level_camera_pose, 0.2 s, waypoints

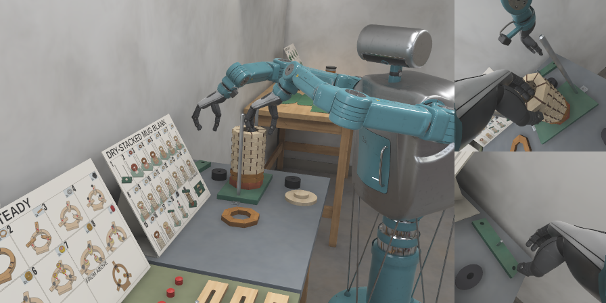R -55 480 1729, 0 100 0, -98 0 18, 41, tips 15 19 125, 21 75 125, 4 75 125. L 131 438 1565, 0 100 1, 96 0 -29, 42, tips 15 -18 124, 21 -75 126, 4 -75 126. Base. Camera 652, 1 31 95, 100 -4 0
R486620682500600500402500518041t500500500i500500500m500500500 L533610641500600501596500471042t500500500i500500500m500500500 B500500500

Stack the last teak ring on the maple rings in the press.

L533603639500600501596500471042t500501500
